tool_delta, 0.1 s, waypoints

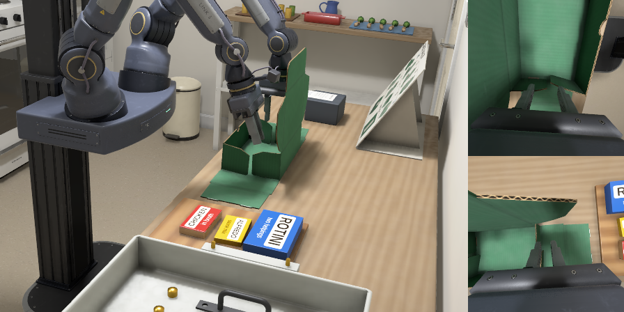R 89 523 1319, 34 93 -8, -31 3 -95, 19. L 156 560 1570, 1 100 -1, -94 1 34, 47. Base. Camera 644, 2 40 92, 100 -6 0

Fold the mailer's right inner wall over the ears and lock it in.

R486533490505489502497 L499502508497500500501 B500500500
